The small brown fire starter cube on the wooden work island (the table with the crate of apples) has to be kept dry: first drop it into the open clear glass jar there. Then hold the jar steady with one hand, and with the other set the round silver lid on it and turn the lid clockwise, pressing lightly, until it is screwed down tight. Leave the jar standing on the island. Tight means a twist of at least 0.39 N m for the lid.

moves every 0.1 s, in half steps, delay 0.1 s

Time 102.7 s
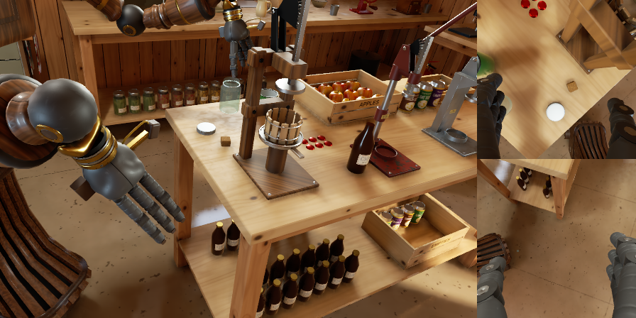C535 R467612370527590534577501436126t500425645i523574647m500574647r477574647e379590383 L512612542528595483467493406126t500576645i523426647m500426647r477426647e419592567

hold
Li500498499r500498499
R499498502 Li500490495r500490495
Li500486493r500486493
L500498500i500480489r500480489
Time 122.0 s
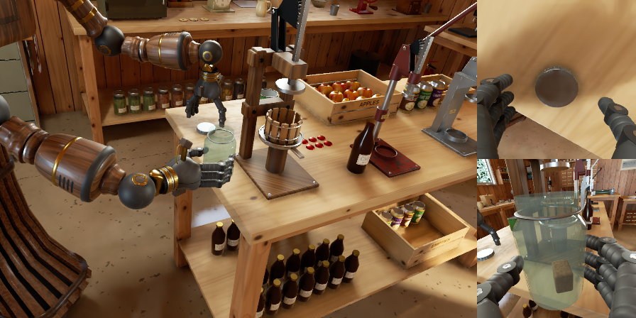C535 R498637442568509573573500431071t500451645i523540646m500540647r477539646e380602416 L486663544500600500586500449108t500563645i523438647m500438646r477438647e402608559

hold
R496494502
R494494503 L495496504
R496496502 L496496502
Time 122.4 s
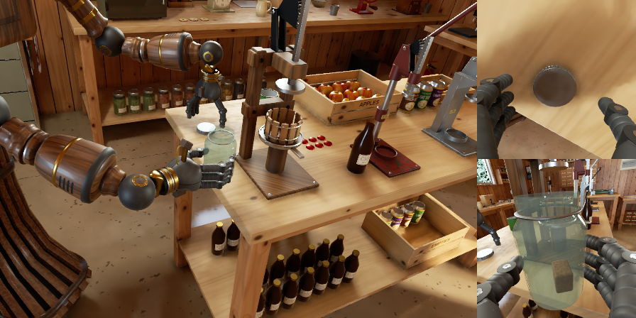C535 R498636442568509573573500431071t500451645i523540646m500540647r477539646e380602416 L486662543500600500586500448108t500563645i523438647m500438646r477438647e402608559

R499496502 L497498501
hold
R497496501 L497498501
R497496501500500500500 L497500501t500495500i500504500m500505500r500505500
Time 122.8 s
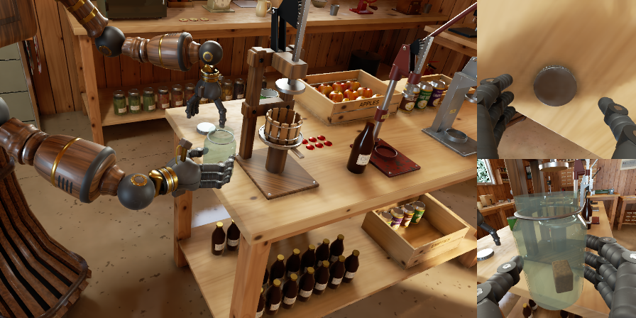C535 R498636442568509573573500431071t500451645i523540646m500540647r477539646e379602416 L486662543500600500586500448108t500563645i523438647m500438646r477438647e402608559

R501498503 L498512503t500488500i500511500m500512500r500512500
L495522504i500511500m500512500
L496528502t500491500i500511500m500512500r500512500
L497528501t500494500i500511500m500512500r500512500
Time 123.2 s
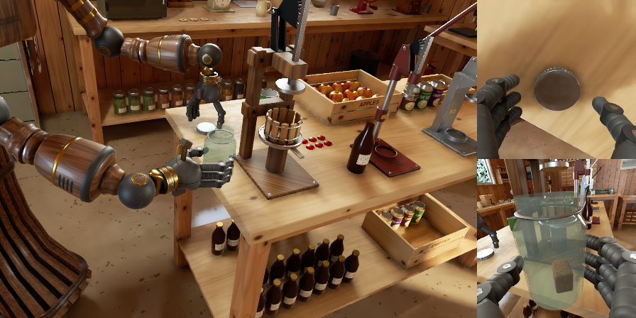C535 R498636442568509572573500431071t500451645i523540646m500540647r477539646e379602416 L486667544500600500586500449086t500553645i523449647m500450646r477450647e401609559

L496524500t500496500i500511500m500512500r500512500
L496520500t500494500i500511500m500512500r500512500
L499512497t500492500i500512500m500512500r500512500
Lt500491500i500512500m500512500r500512500
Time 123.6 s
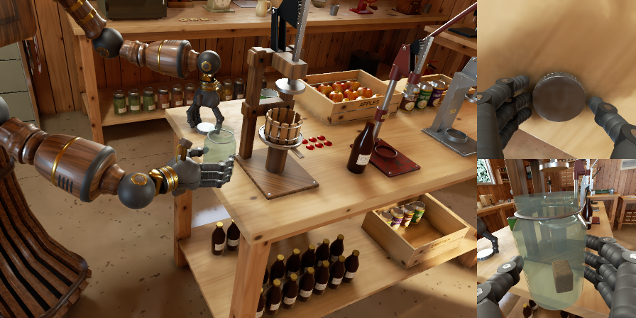C535 R498636442568509572573500431071t500451645i523540646m500540647r477539646e379602416 L485671544500600500586500449067t500548645i523461647m500463646r477464647e401609558

Lt500490500i500512500m500512500r500512500
Lt500503500i500511500m500499500r500505500
Li500506500r500505500
Lt500499500i500500499m500502500r500501500
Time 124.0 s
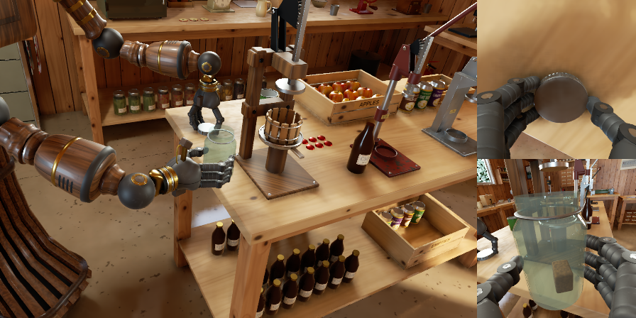C535 R498636442568509572573500431071t500451645i523540646m500540647r477539646e379602416 L486671544500600500586500449066t500549645i523473647m500465647r477472647e401609558

L496498502t500484499i500503499m500508499r500506499
L496498502t500472496i500508497m500514497r500510497
R497496501 L500486500t500467493i500513496m500516496r500514495
R501498498 L503466495t500470494m500517496r500515496
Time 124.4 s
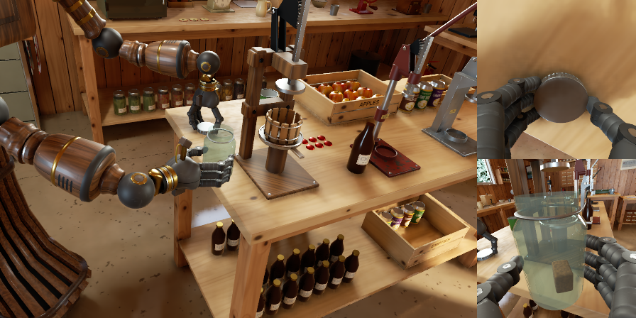C535 R498636443568509572573500431071t500451645i523540646m500540647r477539646e379602416 L485670544500600500586500449061t500544645i523473646m500466647r477474647e401609558

R501500498 L502444485497500494500t500470494i500515497m500519496r500516496
L501426470494502483500
L502416453492502474500
L502414437490502469500
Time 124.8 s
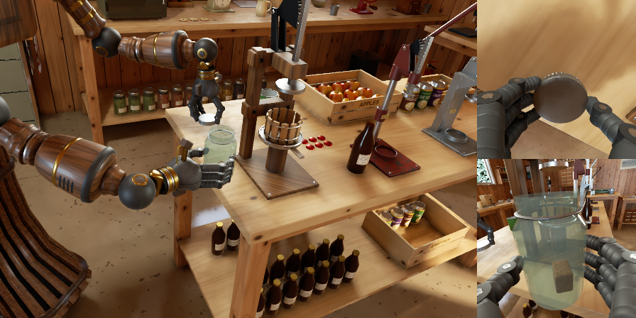C535 R498636442568509572573500431071t500451645i523540646m500540647r477539646e379602416 L486657539509600497585491448061t500544645i523473647m500466647r477474647e399610561

L502416425491504467500
L505420420492504470500
L510422415493504473500
L508422414495506476500
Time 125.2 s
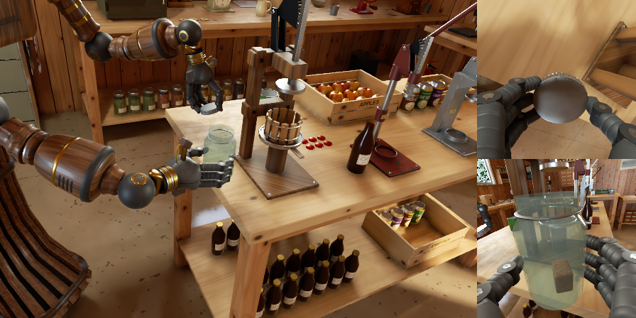C535 R498636442569509572573500431071t500451645i523540646m500540647r477539646e378602416 L488637519535593490577466447061t500544645i523473647m500466647r477474647e394614554

L507424412498506480500
R499496502 L508430410497504485500
R500498500 L510434407499504490500
L512438403502506497500
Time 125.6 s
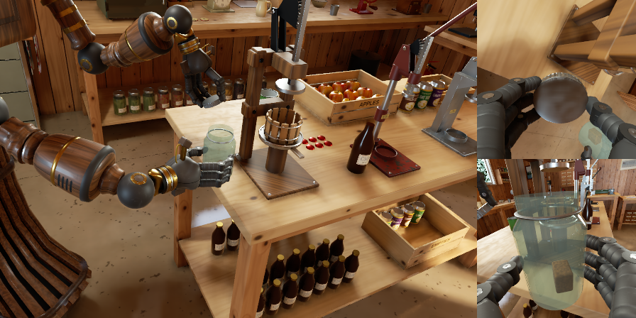C535 R498636442568509572573500431071t500451645i523540646m500540647r477539646e379602416 L490623502545589487571456445061t500544645i523473647m500466647r477474647e395616538

L513442399503506502500
L512446396505504507500
L513452394508504514500
R498498499 L515458391510506522500
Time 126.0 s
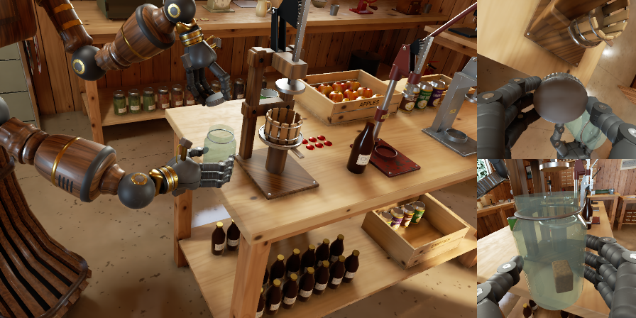C535 R498636442568509572573500431071t500451645i523540646m500540647r477539646e379602416 L494609476539591489571462440061t500544645i523473647m500466647r477474647e404605504

L515466398510506527500
L515476411509506528500
L511484421509506528500
L506492439508504526500
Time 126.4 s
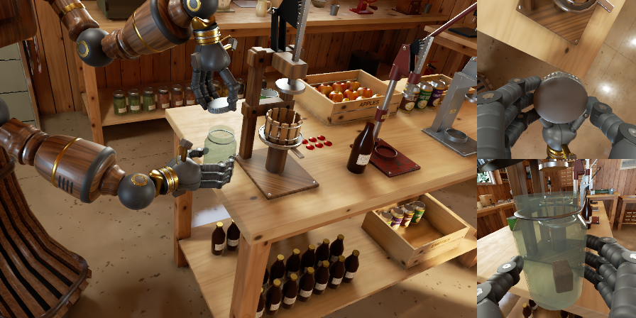C535 R498637442568509573573500431071t500451645i523540646m500540647r477539646e379602416 L497604455518598496574484434061t500544645i523473647m500466647r477474647e416585490

R496494502 L505500452507502525500
R498496499 L505506456506502522500
L505518468504502516500
R502500497 L503532483502502508500
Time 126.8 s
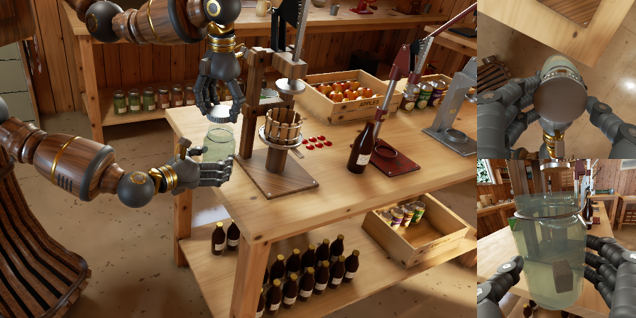C535 R498636442568509572573500431071t500451645i523540646m500540647r477539646e379602416 L498606446501600501574500433061t500544645i523473647m500466647r477474647e425569487

L500526496
hold
hold
hold
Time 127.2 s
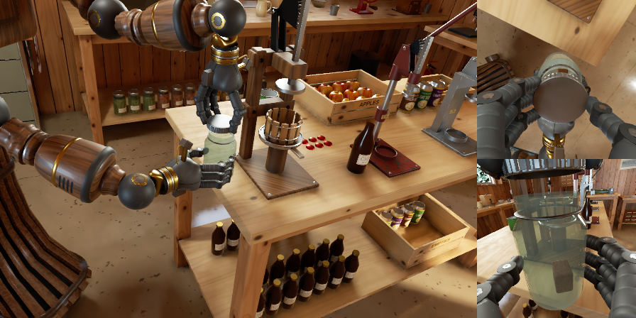C535 R498636442568509572573500431071t500451645i523540646m500540647r477539646e379602416 L498609445501600501574500433061t500544645i523473647m500466647r477474647e425569487

L501506503
R499498502 L504512505501498503500
L502514504502498504500
R499496502 L502512504
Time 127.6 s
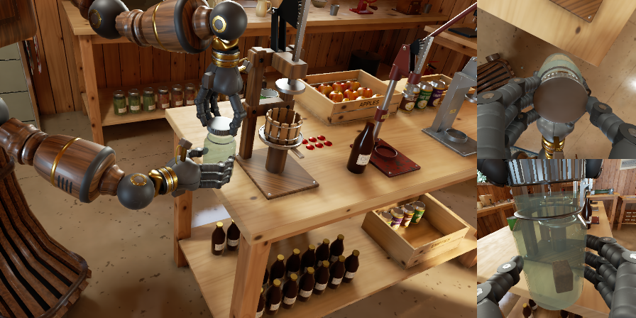C535 R498636442568509572573500431071t500451645i523540646m500540647r477539646e379602416 L498611445499600502574502433061t500544645i523473647m500466647r477474647e426568487

R499498502 L501514505
L501514503501504498500
L499510502501522498500
L499504502500544500500
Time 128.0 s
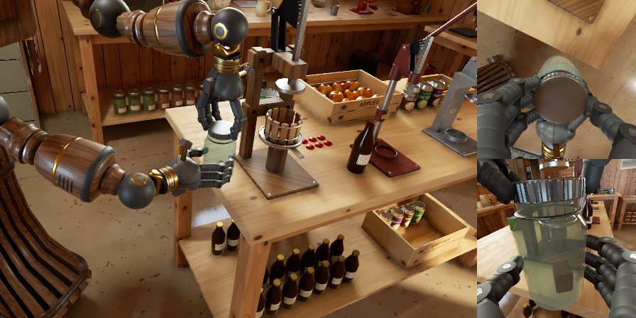C535 R498636442568509572573500431071t500451645i523540646m500540647r477539646e379602416 L499615446500600503569502428061t500544645i523473647m500466647r477474647e426569487

L499502502500562500500
L501502503500574500500
L502502501500586500500
L502504501500594500500
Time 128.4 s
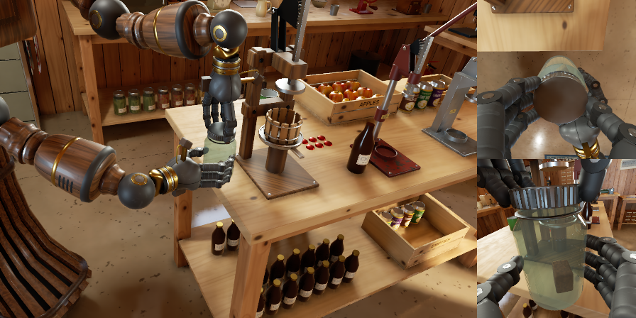C535 R498636442569509572573500431071t500451645i523540646m500540647r477539646e379602416 L499615446501600503520503402061t500544645i523473647m500466647r477474647e426570488

L502504501500596500500
L503502502499594502500
L503502502499594502500
L503502499500594500500
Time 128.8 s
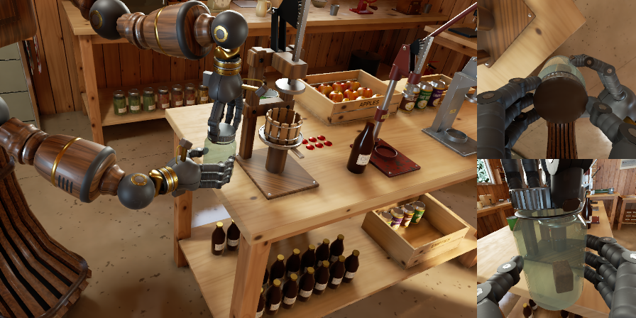C535 R498637442569509572572500431071t500451645i523540646m500540647r477539646e379602416 L500616446501600502458502409061t500544645i523473647m500466647r477474647e426570488

L502502501498594499500
L500500500498594499500
L499502497500594500500
L501502494500594500500
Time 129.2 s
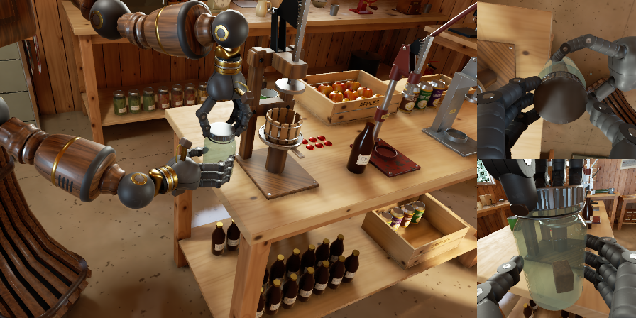C535 R498636443568509572573500431071t500451645i523540646m500540647r477539646e379602416 L501616447502600500409502460061t500544645i523473647m500466647r477474647e426570489

R501496498 L504504493500594500500
L503504495500594500500
L499504497500594500500
R496494502 L497502498500596500500
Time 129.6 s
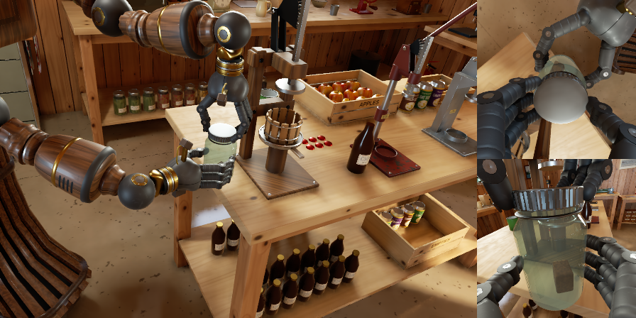C535 R498637442569509572572500431071t500451645i523540647m500540647r477539646e379602416 L502616445501600499408501539061t500544645i523473647m500466647r477474647e427567488

L497502498500596500500
L497502498500594500500
R499496502 L497504498499592502500
L497504498499594502500
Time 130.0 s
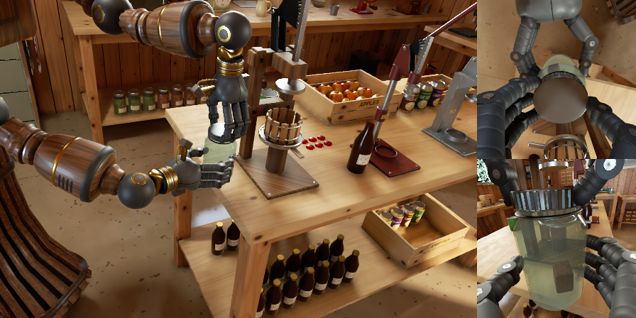C535 R498636442569509572572501431071t500451645i523540647m500540647r477539646e379602416 L501616444499600499457501590061t500544645i523473647m500466647r477474647e428566488

L496504500500594500500
L494504499500594500500
L494502499500594500500
L494502499500590500500
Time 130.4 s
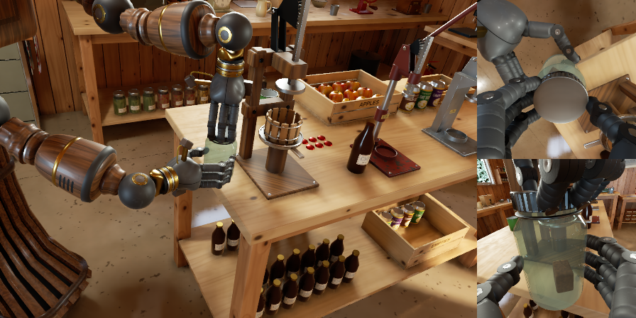C535 R498637442569509572572501431071t500451645i523540647m500540647r477539646e379602416 L501616444498600499518501598061t500544645i523473647m500466647r477474647e428566488

L493504500500572500500
L495502501500548500500
R498496503 L498504503502524501500
hold
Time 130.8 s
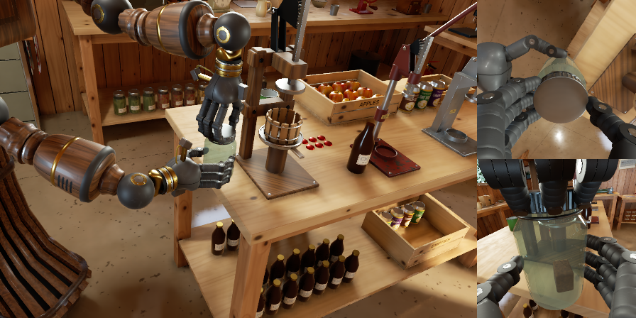C535 R498636442569509572572501431071t500451645i523540647m500540647r477539646e379602416 L500616444498600500561502579061t500544645i523473647m500466647r477475647e428566488

hold
hold
L497502501500520500500
L495502501500536500500
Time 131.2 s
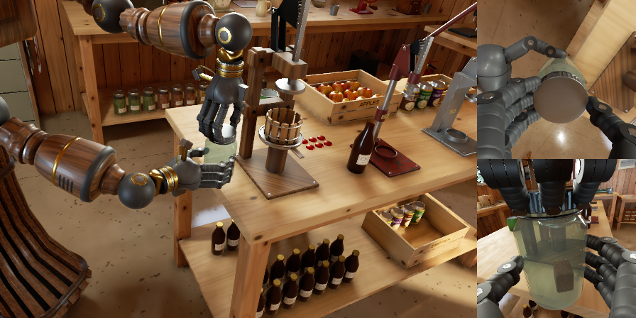C535 R498637442569509572572501431071t500451645i523540647m500540647r477539646e379602417 L500616444497600500566502575061t500544645i523473647m500466647r477475647e428565488

L495504501501542498500
L496504500501540498500
L497502498500526500500
hold
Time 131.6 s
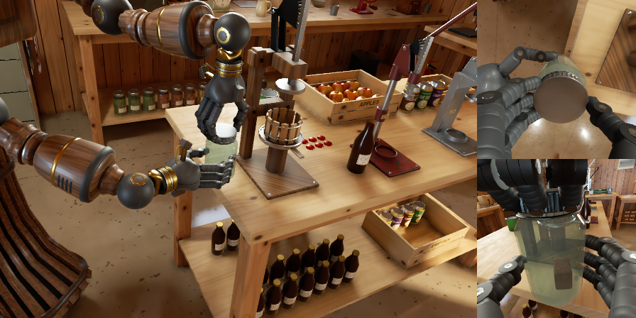C535 R498637442569509571572501430068t500453645i523540646m500539646r477538646e378603416 L500616444498600501582501557060t500544645i523473647m500466647r477475647e427566488

hold
L494500499
Rt500522498i500487499m500487499r500488499 L496502495
Rt500507500i500496500m500496500r500496500
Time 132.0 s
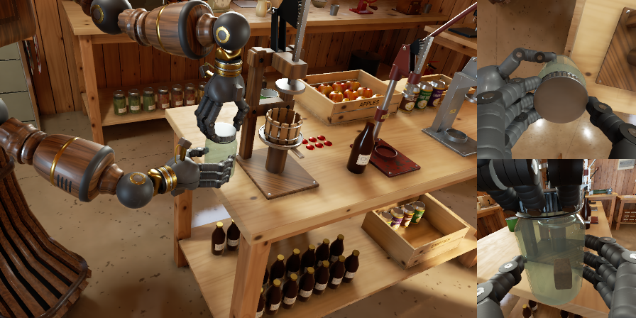C535 R498636442570509571571500430068t500453645i523539646m500539646r477538646e378603417 L500616445498600501582501557060t500544645i523473647m500466647r477475647e427566488

R499496502500496500500t500499500i500501500m500501500r500501500
Rt500498500i500502500m500502500r500502500
R496494502t500497500i500503500m500503500r500503500
R484496488t500496500i500504500m500504500r500504500
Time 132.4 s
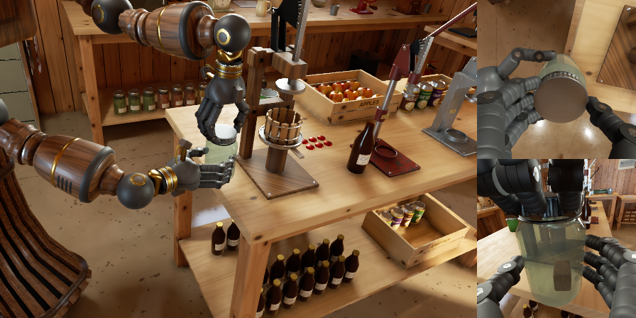C535 R498636442569509572572501431074t500450645i523542646m500541647r477540646e378603416 L500617444498600501583501556061t500544645i523473647m500466647r477475647e427566488

R470496471t500486500i500515500m500517500r500518500 L498498503
R456496456t500481500i500519500m500520500r500521500 L506498517
R450494448t500486500i500517500m500518500r500519500 L508500537498496499500
R452492451i500510500m500510500r500511500 L498506552498490496500
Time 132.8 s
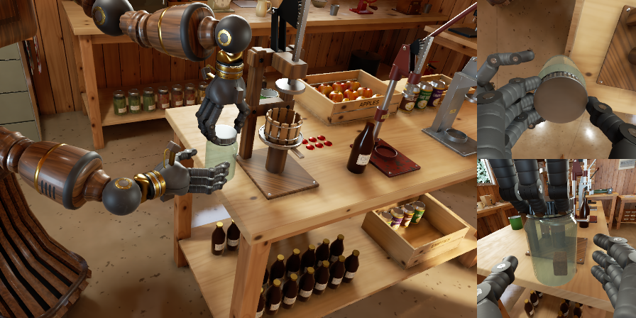C535 R489635432569509572572501431107t500435646i523559647m500559647r477559647e369609413 L501618448498600500583502556061t500544645i523473647m500466647r477475647e427569490

R460492458 L485516561499484495500
R464494463i500502500m500502500r500502500 L479518569497482494500
R469496466t500501500 L469520577497478494500
R473496471 L462524585497474494500
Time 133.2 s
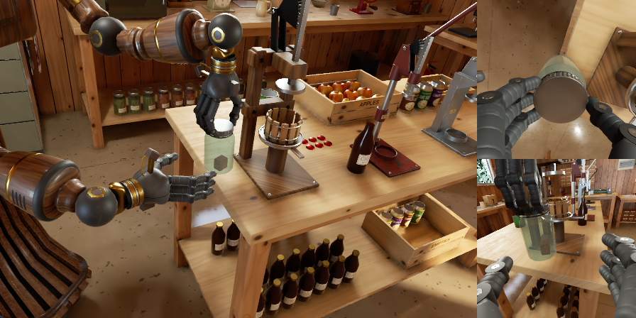C535 R482634424568509572573501431112t500434645i523564647m500564647r477564647e362613408 L496622463503600498574499568061t500544645i523473647m500466647r477475647e419588497

R482496483 L465526593495474493500
L469526605495472493500i500515495
R498498499 L477524611497470494500
L484522615499470495500
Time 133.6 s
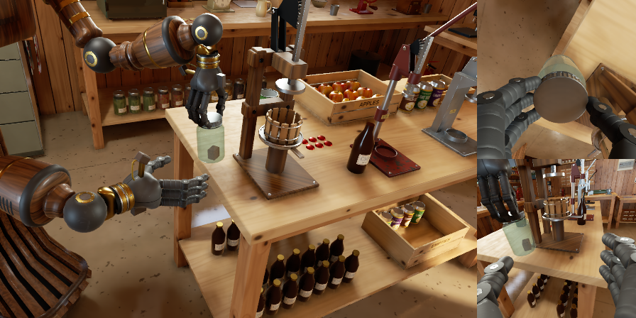C535 R479633421568509572573500431111t500435645i523564647m500564647r477564647e360613407 L489628486509599495557498582061t500544645i523473647m500466647r477475647e409604514

L485520614499470495500
L486518612498470496500
R499498502 L496512614498470499500
R498498503 L511506617501470503500
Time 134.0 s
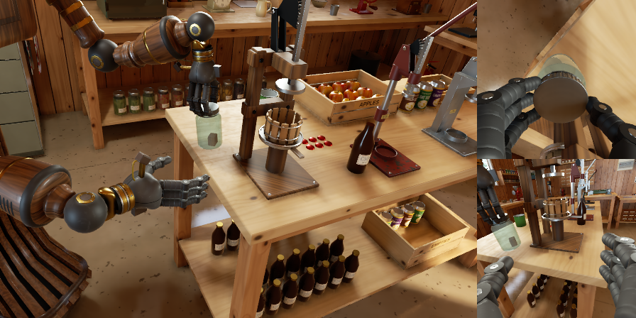C535 R480634421568509573573501431111t500435645i523564647m500564647r477564647e360613407 L488633511513599497536499593061t500544645i523473646m500466647r477475647e405610538

L518500617500470504500
L524498614501470505500
L529500609500470507500
L532500609500470507500
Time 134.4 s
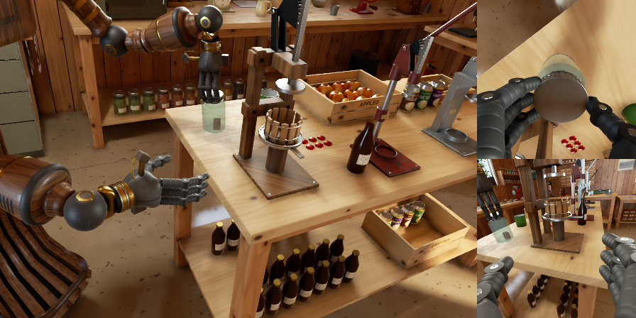C535 R479633422568509572573500431111t500435645i523564647m500564647r477564647e360613407 L493634537509600499513500599061t500544645i523473646m500466647r477475647e409604559

L531498610500470507500
L531500613500470507500
L531500613498470508500
L532502611498470508500
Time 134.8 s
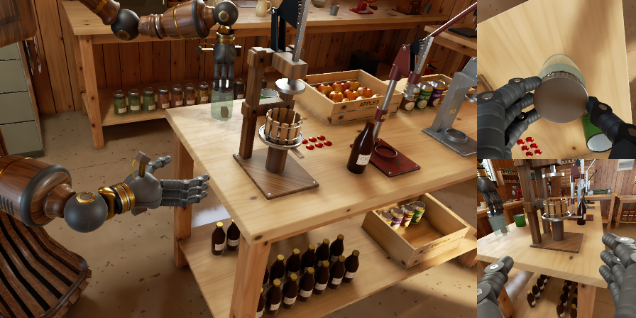C535 R479633421568509572573500431111t500435645i523564647m500564647r477564647e360613407 L500634562502600499490501599061t500544645i523473646m500466647r477475647e415593571

L530504603500472507500
L528510588500476504500
L519520562502484501500
L511528537503490499500
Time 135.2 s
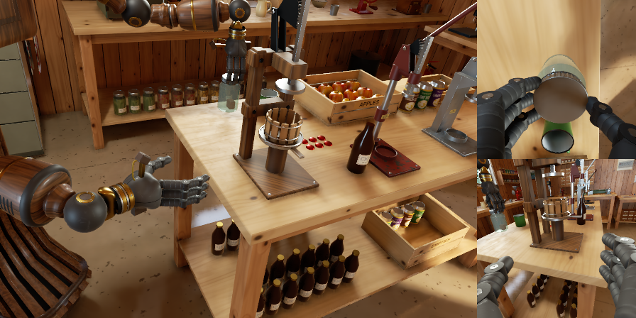C535 R479633421569509572573501431111t500435645i523564647m500564647r477564647e359613407 L506638582498600499472501596061t500544645i523473646m500466647r477475647e422584573

R499498502 L504528516
L501522505
L499512502501500498500
hold
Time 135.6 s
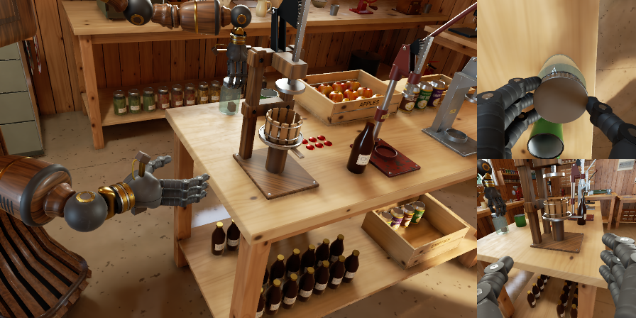C535 R479633421568509573573501431111t500435645i523564647m500564647r477564647e360613407 L507642584499600499470501595061t500544645i523473646m500466647r477475647e423584572

hold
hold
L502504497
hold
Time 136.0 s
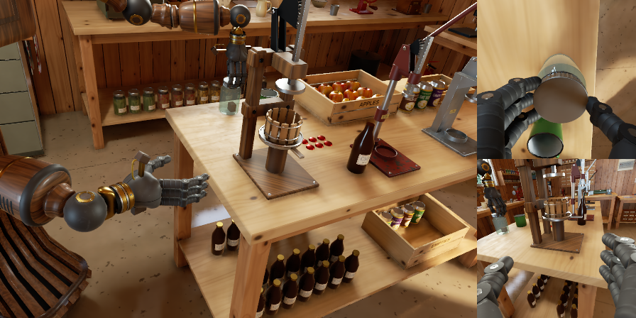C535 R479633421568509573573500431111t500435645i523564647m500564647r477564647e360613407 L507642584499600499470501595061t500544645i523473646m500466647r477475647e423584572

Lt500483498i500508498m500511498r500508498
L500506500t500498500i500501500m500501500r500501500
Lt500501500i500499500m500499500r500499500
Lt500502500i500497500m500497500r500497500
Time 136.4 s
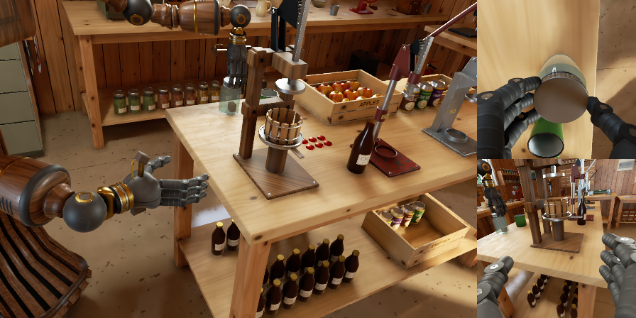C535 R479633421568509572573500431111t500435645i523564647m500564647r477564647e360613407 L507642584499600499470501595064t500546645i523472646m500465647r477474647e423584572

L497496501t500503500i500496500m500496500r500496500
R499498502 L496472500t500506500i500489500m500491500r500489500
L494456499501500494500t500515500i500475500m500483500r500475500
L488458493505500484500t500518501i500466499m500478500r500470500
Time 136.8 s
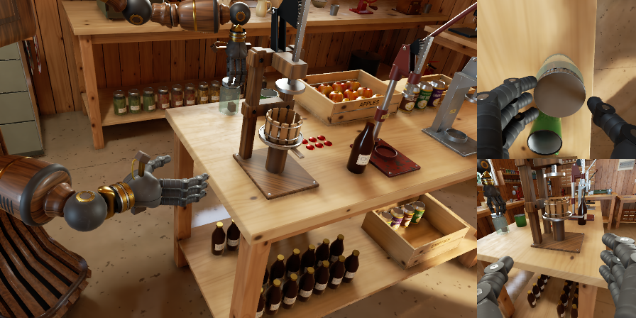C535 R479633422568509573573500431111t500435645i523564647m500564647r477564647e359614407 L507639584500600499470501595073t500550645i523465647m500460647r477468647e422584573

L481464489509500477500t500515500i500476499
L475464492508500475500t500507500i500489499
L467464493508500470500t500500499i500499500r500495499
L463462492511500465500
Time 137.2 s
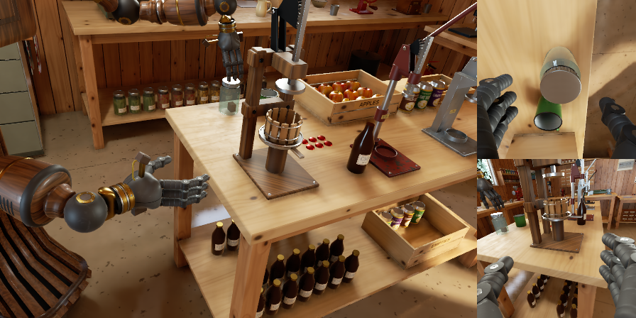C535 R479633421568509572573501431111t500435645i523564647m500564647r477564647e360613407 L502630582521597507470500595106t500564645i523438646m500440647r477441647e405588589

L462462490511500465500t500498500
L467466490509500468500t500499500i500501500
L476476490507500476500
L488488493
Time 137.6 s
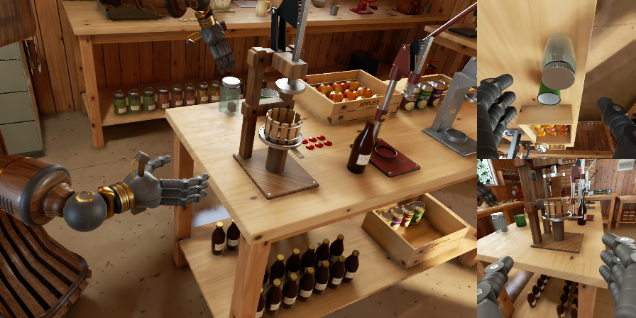C535 R479633422568509573573500431111t500435645i523564647m500564647r477564647e360613407 L495622580544589514469499595105t500562645i523439647m500440647r477440647e391578606

hold
hold
R500498500 L499498502
R499498502 L498498503
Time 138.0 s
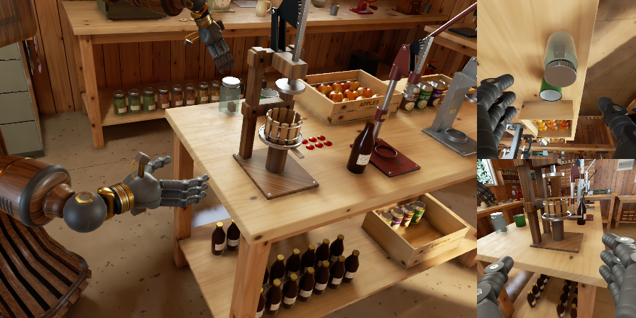C535 R479633421568509572573501431111t500435645i523564647m500564647r477564647e359613407 L495622580544589514470500595105t500562645i523440647m500440647r477440647e391577606

hold
hold
hold
hold
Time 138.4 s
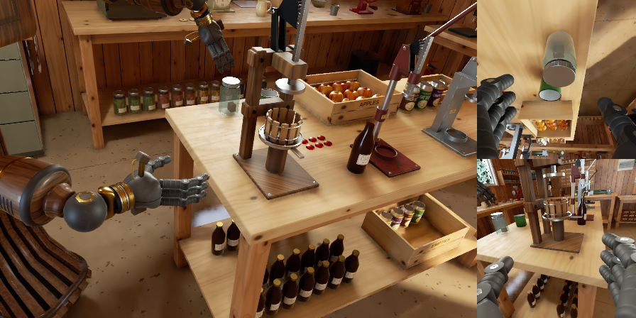C535 R479633421568509573573500431111t500435645i523564647m500564647r477564647e360613407 L495622580544589514470500595105t500562645i523440647m500440647r477440647e391577607

hold
hold
R497498501
R496496500 L496498500498502499500
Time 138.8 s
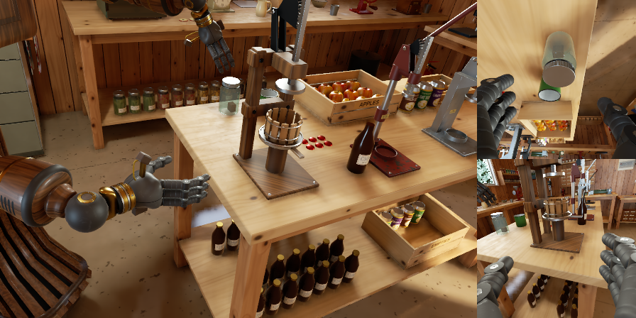C535 R479633422568509573573501432111t500435645i523564647m500564647r477564647e360613407 L494622580544589514469500595105t500562645i523440647m500440647r477440647e390577607

L501498498
R502500497 L505500496
hold
R501500498
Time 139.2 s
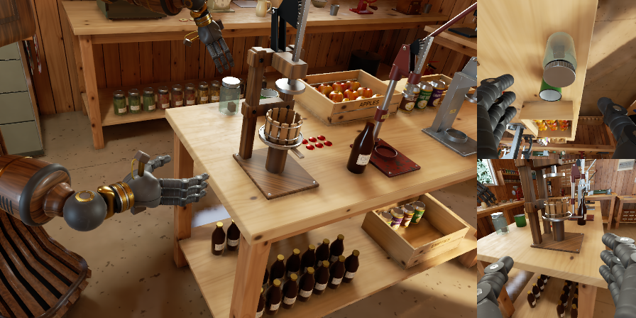C535 R479633422568509572573500431111t500435645i523564647m500564647r477564647e360613407 L495622580544589513470500595105t500562645i523440647m500440647r477440647e391577607

hold
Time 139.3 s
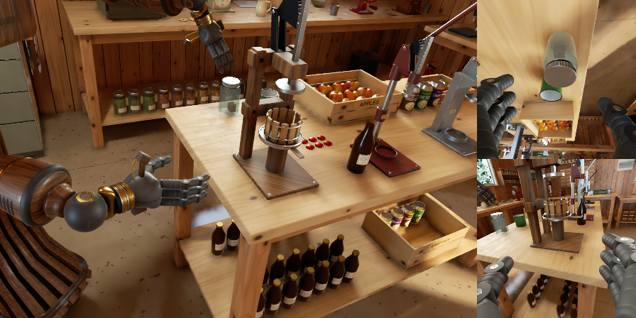C535 R480633421568509572573501431111t500435645i523564647m500564647r477564647e360613407 L495622580544589513470500595105t500562645i523440647m500440647r477440647e391577607

hold
L497498501
L499498502
hold
hold
hold
hold
hold
hold
R500498500
L497500501
R501500503 L499500502
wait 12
R498498496
hold
L502500497
hold
hold
hold
hold
hold
hold
R499498502
hold
hold
hold
R502502501
hold
hold
hold
R498498499
L501500498
hold
hold
hold
hold
hold
L497498501
hold
L498498499
L505500496
hold
hold
hold
hold
hold
hold
hold
hold
hold
R498498503
hold
hold
hold
hold
hold
hold
hold
hold
hold
R500500500 L500500500
R500500500 L500500500
hold
hold
hold
hold
L497498501
R497498501 L497498501
hold
hold
R502500497
hold
hold
L497498501
hold
hold
hold
hold
hold
L496498502
hold
hold
hold
hold
hold
hold
hold
hold
L500500500
hold
hold
L497498501
R496496500 L497496501
R498498499
R502500497
R502502497
L501500498
hold
hold
hold
hold
hold
hold
hold
hold
R498496503
hold
hold
hold
hold
hold
hold
hold
L501500498
hold
hold
L497498501
R497498501
L497498501
L501500498
hold
hold
hold
hold
R497498501
L499500502
R501500503
done
